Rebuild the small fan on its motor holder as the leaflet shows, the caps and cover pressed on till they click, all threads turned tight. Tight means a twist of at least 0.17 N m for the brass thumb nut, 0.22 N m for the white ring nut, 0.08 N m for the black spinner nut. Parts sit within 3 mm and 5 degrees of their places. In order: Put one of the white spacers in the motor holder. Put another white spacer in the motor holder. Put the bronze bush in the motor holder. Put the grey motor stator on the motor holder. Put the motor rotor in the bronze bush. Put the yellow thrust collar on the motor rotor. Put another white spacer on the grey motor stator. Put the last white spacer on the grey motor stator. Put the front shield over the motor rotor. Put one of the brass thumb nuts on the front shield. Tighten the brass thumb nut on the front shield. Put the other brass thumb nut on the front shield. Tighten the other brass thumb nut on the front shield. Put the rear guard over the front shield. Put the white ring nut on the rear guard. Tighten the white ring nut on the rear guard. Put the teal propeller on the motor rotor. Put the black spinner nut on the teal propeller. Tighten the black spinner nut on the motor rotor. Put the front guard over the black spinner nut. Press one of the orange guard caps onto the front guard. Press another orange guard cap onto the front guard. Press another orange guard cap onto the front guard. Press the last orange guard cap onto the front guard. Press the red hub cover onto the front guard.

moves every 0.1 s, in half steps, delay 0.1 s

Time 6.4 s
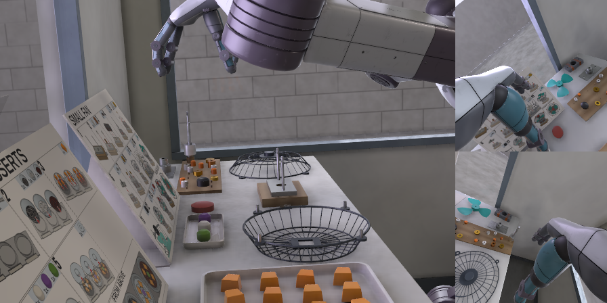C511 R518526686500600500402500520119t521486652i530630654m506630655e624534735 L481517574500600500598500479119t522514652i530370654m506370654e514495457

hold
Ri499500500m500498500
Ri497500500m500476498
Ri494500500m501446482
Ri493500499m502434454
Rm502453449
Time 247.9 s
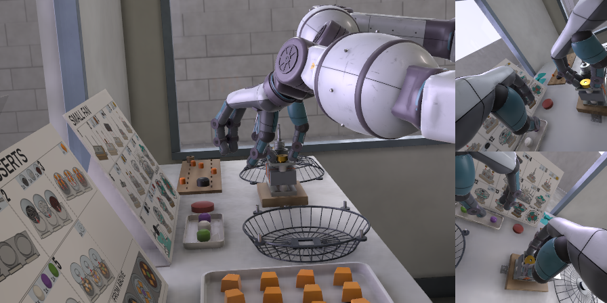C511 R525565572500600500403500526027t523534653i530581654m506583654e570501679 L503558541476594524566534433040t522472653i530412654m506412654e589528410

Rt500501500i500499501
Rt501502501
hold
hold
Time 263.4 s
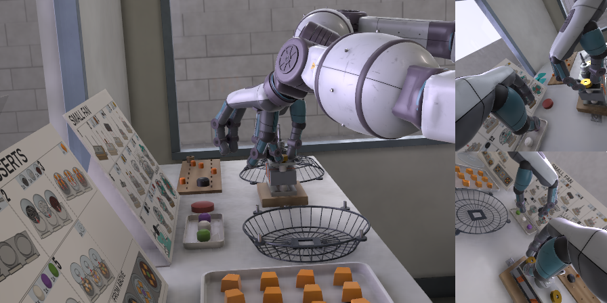C511 R526565571500600500414500449014t521540653i530574654m505575654e583505695 L503558541476594524566534433040t522472653i530412654m506412654e589528410

Rm501490496
Rt503529489i499484494
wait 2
R498500498500518500500
R496500499500540500500
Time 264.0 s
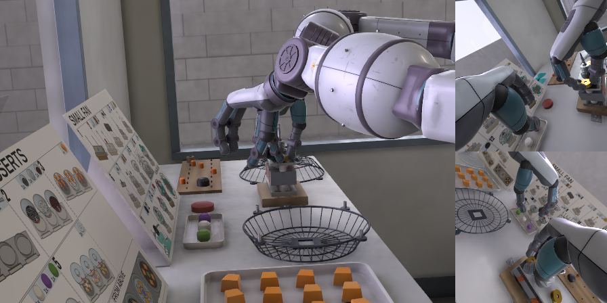C511 R526565571500600500412500452013t521541653i530573654m506575654e582505695 L503558541476594524566534433040t522472653i530412654m506412654e589528410

R496500501500558500500e470488465
R494500503500568502500
R494500503502574502500t508529489m500488495e454480445
R495500505502576502500
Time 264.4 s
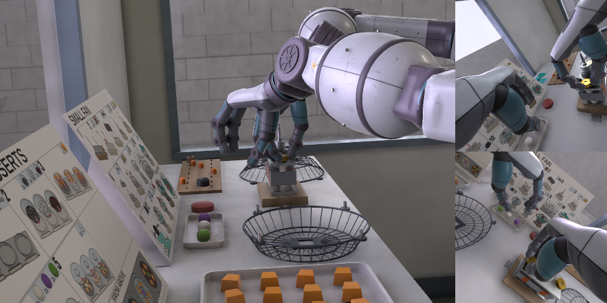C511 R526565570500600499400500492010t521543652i530570653m506577655e575503687 L503558540476594524566534433040t522472653i530412654m506412654e590528410

R495500509502568500500i499489495m501485494
R498500513502556500500e468488455
R500500514502534500500t500525490i499491496m501486495e480492469
Re494492489
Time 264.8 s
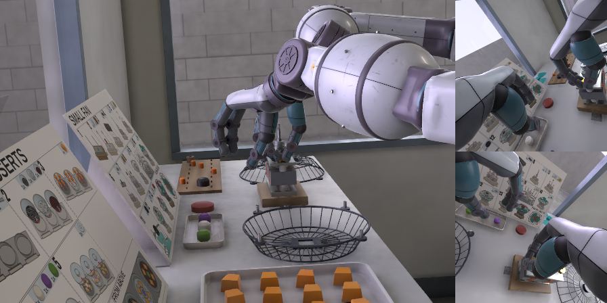C511 R525565569500600499404500527002t528549651i530565651m506578655e569501678 L503558540476594525566534433040t522472653i530412654m506412654e590528410

hold
hold
R503506518502504500500i500491497m501485494
hold
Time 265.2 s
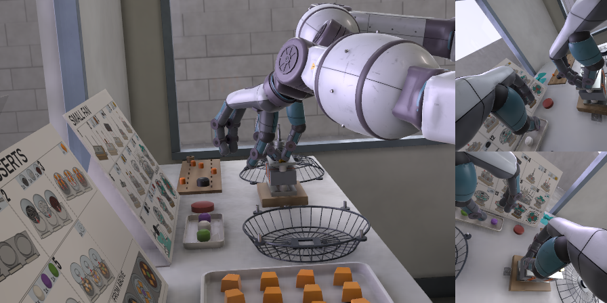C511 R525565569500600499404500529002t528550651i530565651m506579656e568500676 L503558540476594525566534433040t522472653i530412654m506412654e589528410

Rm500484494
R503506516t498511496i499496498m500492497
Rt499500500i499500500m499500500
Ri499501500m501501500
Rt499500500i500501500m500501500
R503506516t499500499i500502500
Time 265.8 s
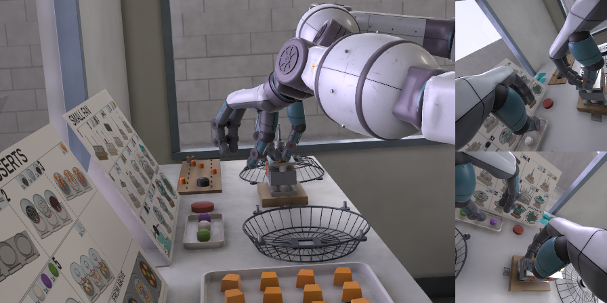C511 R525564569499600499405499530005t528547652i531565651m506580656e568500676 L503558540476594525566534433040t522472653i530412654m506412654e589528410

Rt499499499i500503500m500501499
Rt499495500i500507501m500505499
Rt496489501i500515503m500505498
Rt493486502i500520505m500502499
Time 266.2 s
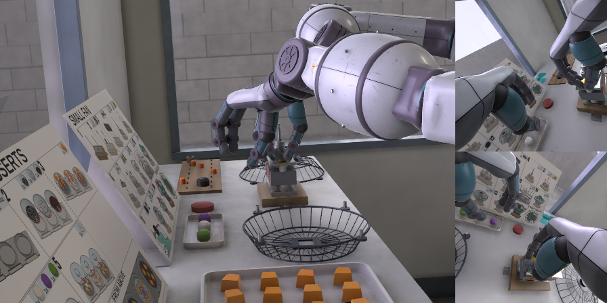C511 R525565569499600499405500530011t528544651i531566650m506584655e568500676 L503558540476594525566534433040t522472653i530412654m506412654e589528410

Rt495491501i499523505m500498499
Rt497497501i497513502
Ri498500500
Rt499502500i500499500
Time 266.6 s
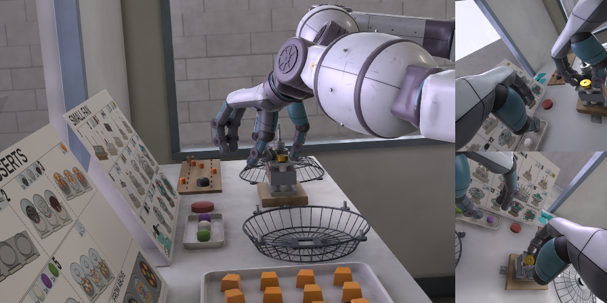C511 R525565572500600500405500531032t522534653i529589655m506583654e569500677 L503558541476594524566534433040t522472653i530412654m506412654e589528411

Rt500508499i501494499m500498500
Rt501513497i501492498m500496499
Rt501513497i500491498m500496499
Rt500495501i500500501m500501500
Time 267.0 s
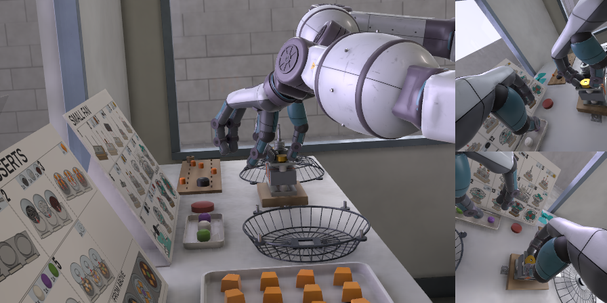C511 R526565571500600500405500531019t522540652i530580653m506579654e569500677 L503558541476594524566534433040t522472653i530412654m506412654e589528410

Rt500498500m500501500 Lt500503500i500496501m500503499
Rt500504499i500499500m500499500 Lt500514502i498483503m500518488
Rt501511497i500494498m500497499 Lt500528502i495470501m501532465
Rt501512497i500494498m500496499 Lt500535499i493468498m502527451
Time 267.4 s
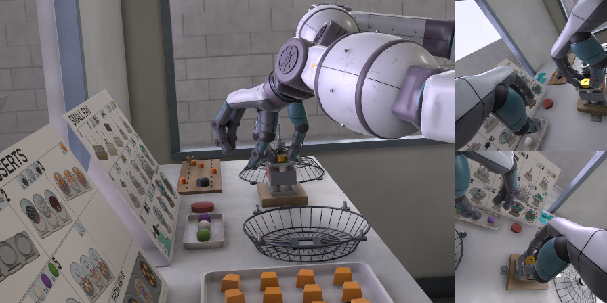C511 R525565571500600500405500531020t522539652i530579653m506579653e569500677 L503558541476594524566534433054t521487656i527394657m507432639e589528410

Rt501512497i500496499m500497499 Lt500527496i494477495m502514456
Lm501501477
Ri500496499m500499500 Lm501501490
Ri500495499m500499500
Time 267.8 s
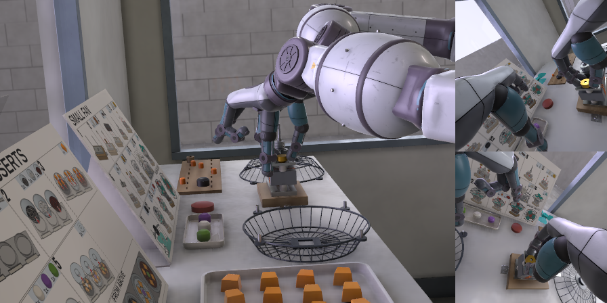C511 R526565571500600500405500531016t522541652i530579653m506576653e568500677 L503558540476594524566534433085t521513652i522371652m508445595e589528410

Rm500499500
Rt500505499i499499500m500501501 Lm500500499
R498488500t500498501i500504501m500503502
R500468500t500497501
R500464500m500502501
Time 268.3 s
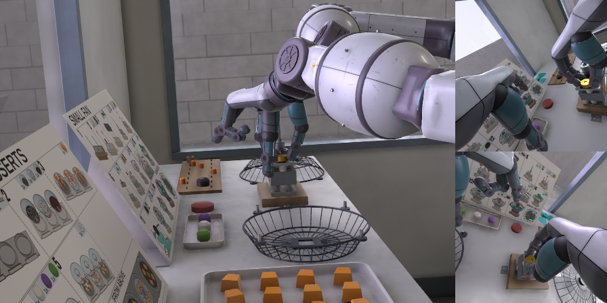C511 R525564571500600500405500531020t521539653i530581654m506578654e569499677 L503558540476594524566534433085t521514652i522371652m509446593e589528410

Rt500496500i500499500m500503500
Rt500495500i499500500m500504500
hold
Rt500498500i500501500
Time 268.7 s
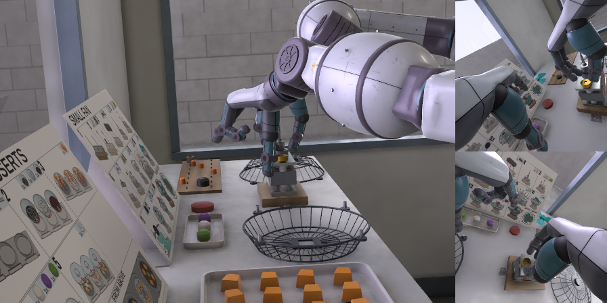C511 R526560571500600500405500531026t521535653i530581654m506581654e569498677 L503558541476594524566534433085t521514652i522371652m509446593e589528410

hold
Rt500499501i500503501m500499500
Rt500489502i499514503m500490493
Rt500474502i496531502m501475471
Rt501464500i494535499m502473451
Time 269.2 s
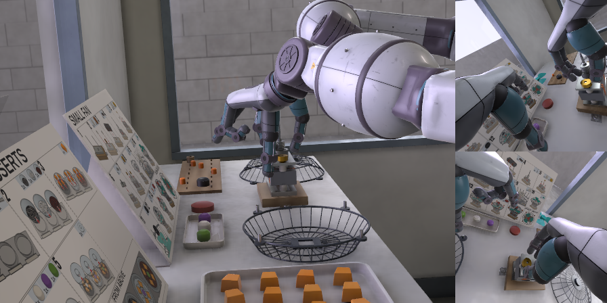C511 R526560571500600500405500531036t521527655i529592657m506575650e569498677 L503558541476594524566534433085t521514652i522371652m509446593e589528410

Rt500465497i493531495m501486457
Rt500477496i497518496m501497471
Ri498508497m501499489
Rm501500493
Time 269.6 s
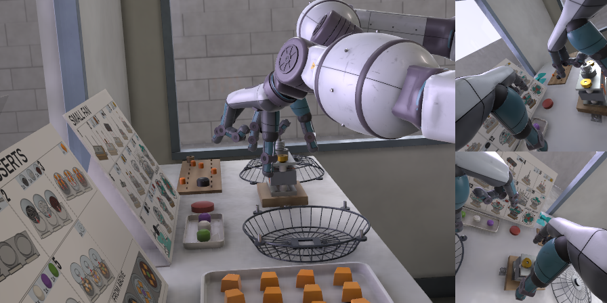C511 R526560571500600500405500531083t521489652i522629653m508554598e569498677 L503558541476594524566534433085t521514652i522371652m509446593e589528410

Ri499500500
hold
hold
hold
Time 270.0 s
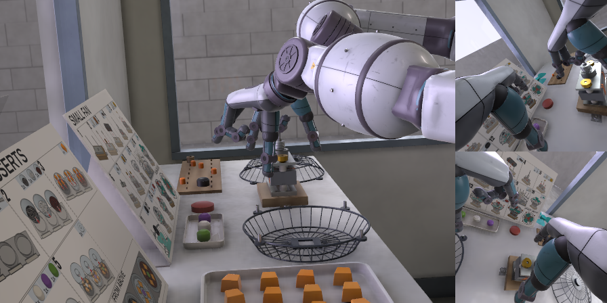C511 R526560571500600500405500531085t521487652i522630653m509554593e569498677 L503558541476594524566534433085t521514652i522371652m509446593e589528410

R503490493500490500500t500508502i500498501 L501494484498500498500t500492501i500510502
R508484486500476500500t500511502i500495502 L501492461495500495500t500488501i500514502
R514488475500458500500t500514501i500492501e513498516 L502506429490500492500t500487501i500515501
R519502468500446500500t500512500i500491501e516506524 L506526408488502488500t500489501i500512501
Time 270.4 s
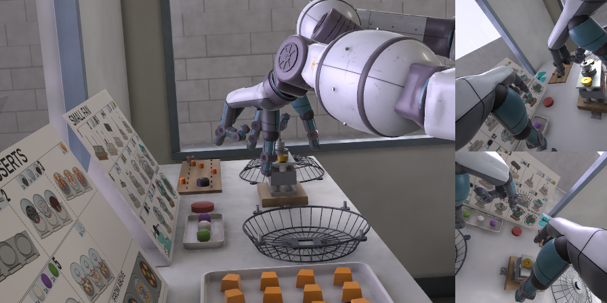C511 R526558569500600500402500521074t521495654i522625654m509554593e570498679 L503557536478595522566531432070t522504653i522382654m509446593e593526407

R520512464500438500500t500510500i500490500e517514526 L506538393485500484500t500489500i500510500
R520516464500436500500t500509500i500490500e517518528 L504538392485500484500t500489500i500510500e551488467
R522516464498434498500t500510500i500490500e517520526 L506540393485500484500t500489500i500511500e548488471
R522512462498434498500t500511500i500490500e514522524 L506538395485502486500t500489500i500511500
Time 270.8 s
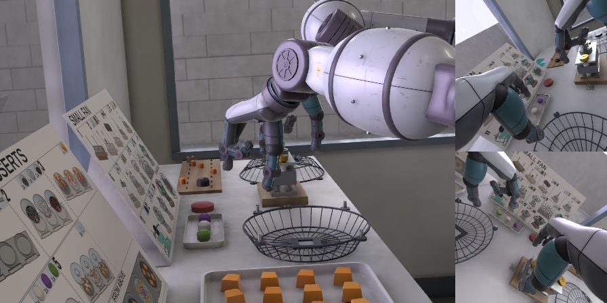C511 R530560563500600502401500484056t522507653i522613655m509554593e572500682 L505564517486598514568520430052t522492653i522395654m509446593e601525402

R524516463498436498500t500510500i500490500e512522520 L506542395483502485500t500489500i500511500
R522516462498436498500t500509500i500489500e506520511 L503538398483502485500t500490500i501511500
R520516464498436498500t500508500i500489500e503520508 L501530415488500488500t500491500i501510500
R522518464498434498500t500508500i500489500e498522500 L503524437490500492500t500491500i500504500
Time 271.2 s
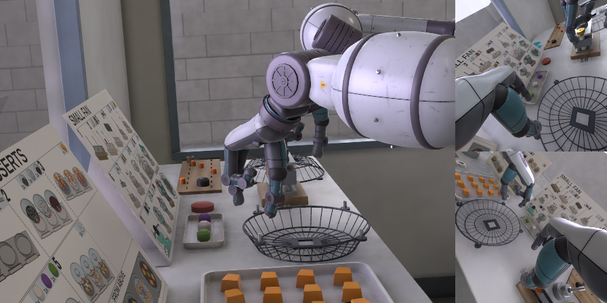C511 R535562556499600502418500443037t521519653i522600655m509554593e574502685 L506572496496600504569506427031t522479653i522409655m509446593e609524397

R520514464498434498500t500509500i501489500e495516497 L502510467495500495500t500496500
R522514464497436496500t500501500i500497500e490516490 L502504487t500494499i501509499m500500498
R520514464497436496500t501511498i502488498m500500497 Lt500501500i500501500m500500499
R522518462498436498500t500500499i500498500m499500500 Lt500498500i500501500
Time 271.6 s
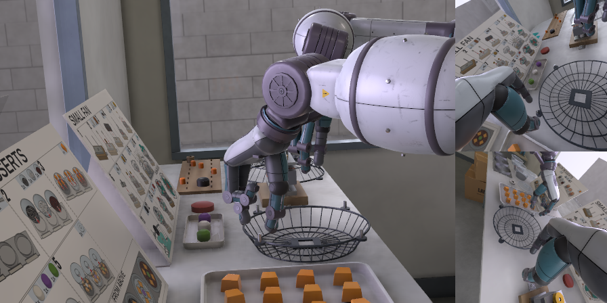C511 R540566547499600501455501411023t521528653i522588655m509554593e572507683 L507575487500600501569500427018t521470653i523417654m509446592e612523396

R520518462500434498500t500503500i500498500m500500501 Lt501492499i501506499
R522516462500436498500t500507499i501493499m500500499 Lt502480495i503519495m500500497
R522514462500436498500t500498500i500500501m500501500e466536453 Lt500500501i500498500m500500501
R524516461500436498500t500499500i500501500e462538444 Lt499506502
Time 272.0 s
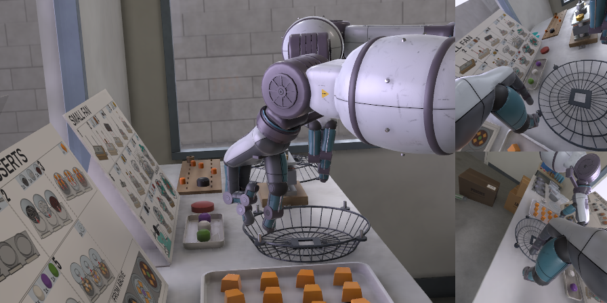C511 R544569540499600501499501400012t522535652i523580654m509554592e566514675 L507575487500600500569500427001t523458651i525428652m509446591e612523396

R522516462500434498500i499504501m500500501e460538436 Li498488503
R522516462500436498500e461538430
R520512462500438498500e465534429
R522514464502440498500e467530427
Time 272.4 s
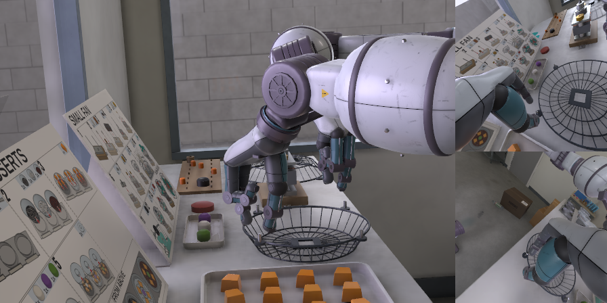C511 R548572533499600500542500409017t522532653i523584655m509554593e559521662 L507575487500600500569500427016t521468653i523416655m509446593e612523396

R517510471502450498500e473520436
R513510480502464500500
R504506489502482500500
hold
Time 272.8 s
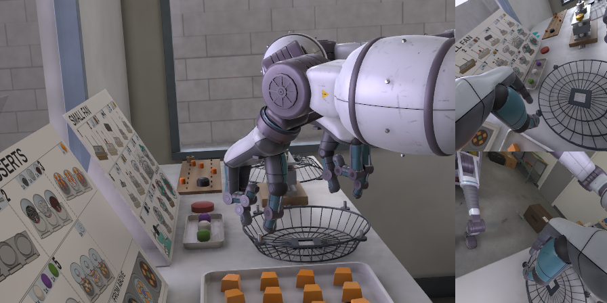C511 R552574527500600500568500427017t522532653i523584655m509554593e555524652 L507575487500600500569500427017t521468653i523416655m509446593e612523396

hold
R502500502500500500500
R500500500
hold
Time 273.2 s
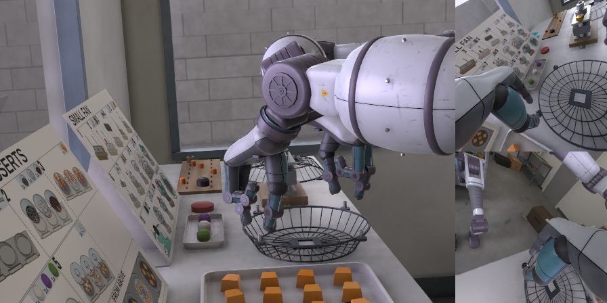C511 R552574527500600500569500427017t522532653i523584655m509554593e555524652 L507575487500600500569500427017t521468653i523416655m509446593e612523396

R498506500 L500508500
R500520500 L500522500
R498530498 L500532500
R498530498 L500532500
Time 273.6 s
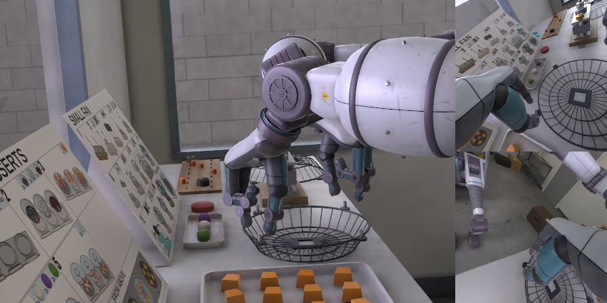C511 R552576527500600500569500427017t522532653i523584655m509554593e555526652 L507577487500600500569500427017t521468653i523416655m509446593e612524396

R500526500 L500528500
R502526502e500506498 L500526500
R500522500 L500520500
hold
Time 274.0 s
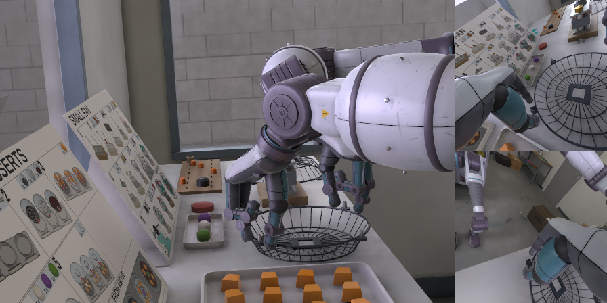C511 R551582527500600500569500427017t522532653i523584655m509554593e555528652 L507583487500600500569500427017t521468653i523416655m509446593e612526396

R500502500
hold
hold
Ri501497500 Lt500496500i500502500
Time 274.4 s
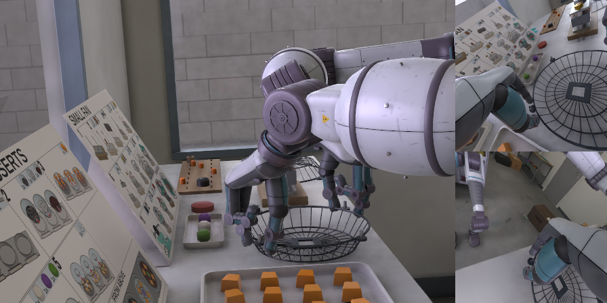C511 R551582527500600500569500427017t522532653i523584655m509554593e555529652 L507584487500600500569500427017t521468653i523416655m509446593e612526396

Rt500504501i501494500 Lt500493500i500505500
hold
Ri500494500 Lt500494500i501505500
Rt499505500i500494500 Lt500495500i501505500
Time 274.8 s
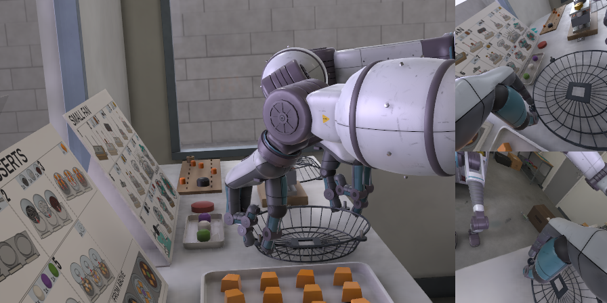C511 R551582527500600500569500427010t522535654i524578655m509554593e555529652 L507584487500600500569500427007t521461654i523421655m509446593e612526396

Rt500506500i501494500 Lt500495500i501505500
Rt500506500i501494500 Lt500498500i501505500
Rt500501499i500498499 Lt500497499i500503499
Rt500505498i500494498m500500499 Lt501492497i501507497m500500497
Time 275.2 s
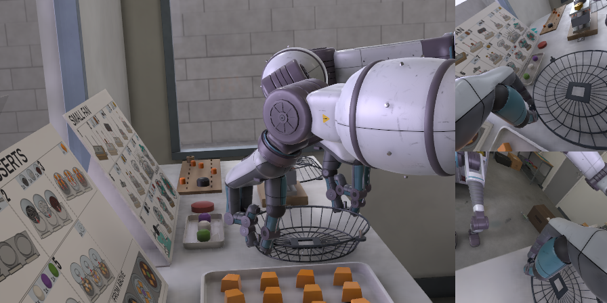C511 R551582527500600500569500427005t521538654i524573655m509554593e555528652 L507584487500600500569500427004t521459654i524424655m509446593e612526396

Rt501510497i502490497m500500496 Lt501487496i501511496m500501496
R500498500t501513496i502488496 L500498500
R500486500m500500496 L500486500m500500496
R500472500t501513497i502488496m500500496 L500472500m500500496
R500458500t501512497m500500496 L500458500m500500496
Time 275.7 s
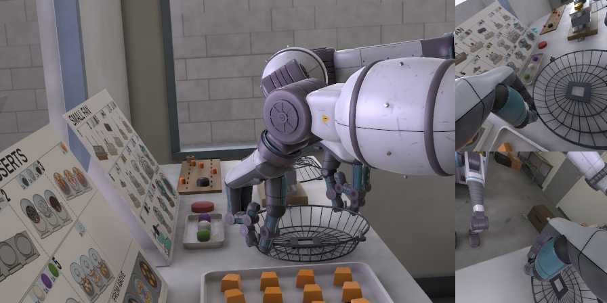C511 R551582527500600500569500427003t521540653i524572655m509554588e555528652 L507583487500600500569500427002t521457653i524424654m509446589e612526396

R500454500m500500496 L500454500m500500496
R500468500 L500466500
R500486500m500500496 Lm500500496
hold
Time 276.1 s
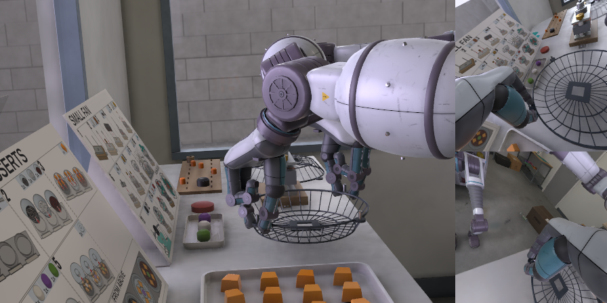C511 R551574527500600500569500427003t521540653i525572655m509555584e555525652 L507575487500600500569500427002t521457653i524424654m509446583e612524396

Rm500500497 Lm500499497
Rm500501498
R500482500e500484500 L500482500
R500452500e497468496 L500452500m500499499
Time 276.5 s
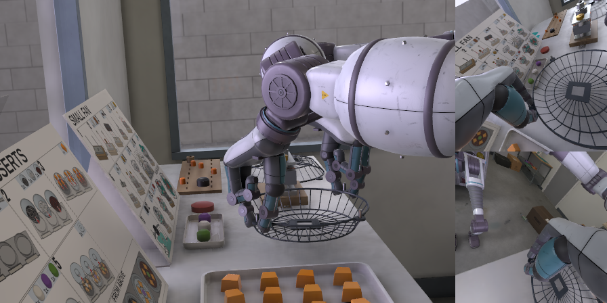C511 R551574527500600500569500427003t521540653i525572655m509555580e555525652 L507575487500600500569500427002t521457653i524424654m509445580e612524396

R500422500e497454496 L500422502
R500408502e497452496 L502408502
R500400510e500448502 L500398510e485470509
R497400521e506450509 L499400520e475470510
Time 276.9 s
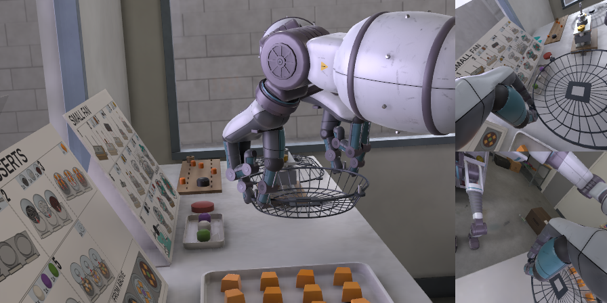C511 R551558527500600500569500427003t521540653i525572655m509556579e554515652 L507560487500600501569501427003t521457653i524424654m509444579e611520397

R497406541e512454524 L499406541e463472519
R495418564500498498500e519464541 L498418561500498498500e452474527
R493434587e529476560 L496434584
R489456603502496498500e535490571 L497454602
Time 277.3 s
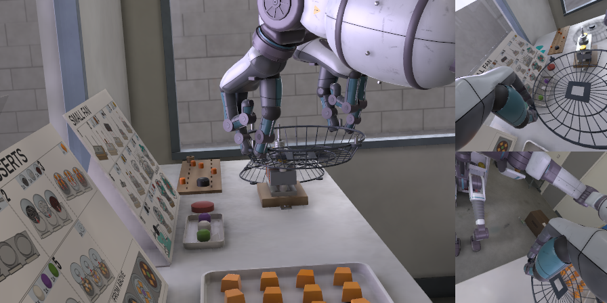C511 R551540537500600500569500428003t521540653i525572655m509556579e558507660 L507542496500600501569500428003t521457653i524424654m509444579e602514402

R490476615e543502582 L497478612500498498500
R489490622502496500500t502512497m500500499e550508589 L496490616500496500500
R491498623e553510586 L496498618500496500500
R491502623502496498500e555514582 L498502620
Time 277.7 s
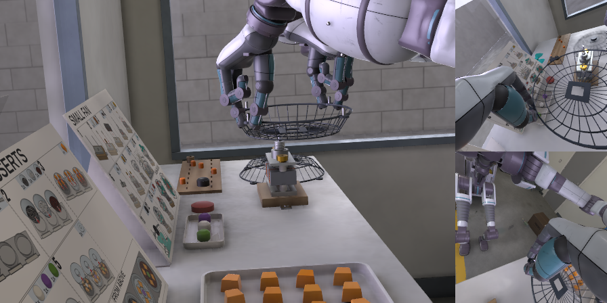C511 R548535559500600500571500429003t522540653i525572655m509556579e568508677 L506538518501600500571500429003t521457653i524424655m509444579e587511412

R489502624e558514579 L498500620500498500500
R489504624502496498500e559510573 L498504618500496500500
R489502622e561508569 L496500618
R491500621502496500500e560508563 L496502618500498500500
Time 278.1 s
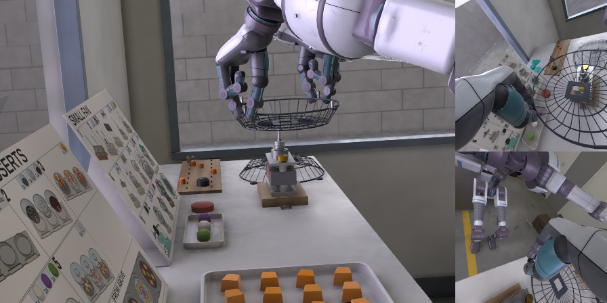C511 R546536584501600500572499431003t522540653i525572655m509556578e579511692 L505538541501600500572499431003t521457653i524424655m509444579e573508426

R490510609e554512554 L498510606500498500500
R492524583e541518540 L498524580
R494538550e526516524 L498538547
R497546519 L499546518502500500500t503489497
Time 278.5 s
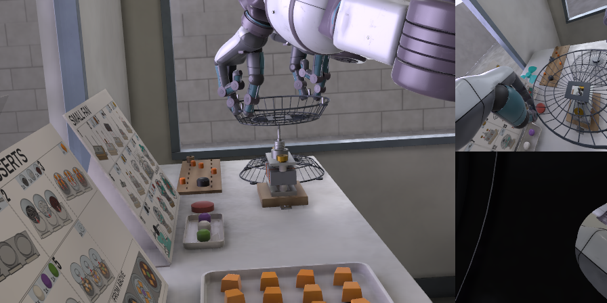C511 R545538603501600499573499432003t522540653i525572655m509556578e589514701 L504540560501600499573498432003t521457653i524424655m509444579e563508438

R498546502 L500546502
R500546498 L502544498
R500534498 L502534500
R500518500 L500518500
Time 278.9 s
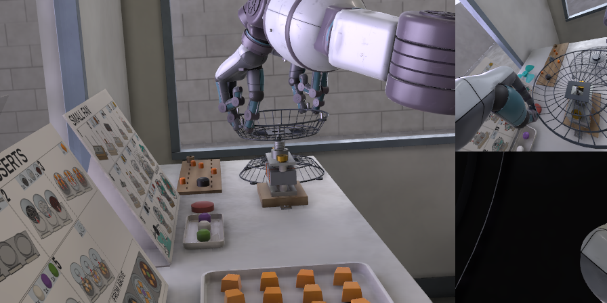C511 R545547604501600500573499432003t522540653i525572655m509556578e590517702 L504549562502600500573499432003t521457653i524424655m509444579e563512438

R500506500500500500500
R500502498
hold
hold
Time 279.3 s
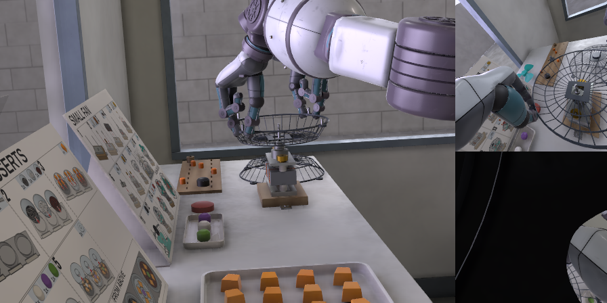C511 R545548605501600500573499432003t522540653i525572655m509556578e590518702 L504550562501600500573499432003t521457653i524424655m509444579e563513438

R500504498 L500500498498500502500
R501506496498500502500 L502500498498502502500
R503504495 L502498498498502502500
R502502498
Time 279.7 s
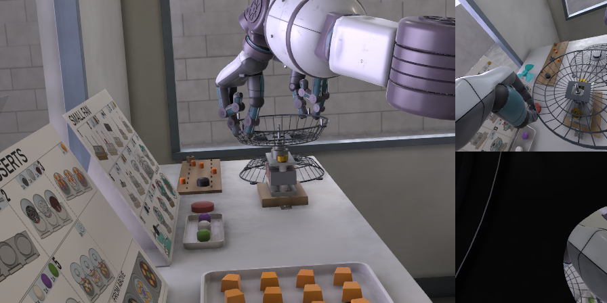C511 R545548604501600500573499432004t522540653i525572655m509556578e590518702 L504550562500600499573499432003t521457653i524424655m509444579e563513438

hold
hold
R498504498 L500506500
R498508500 L500508502
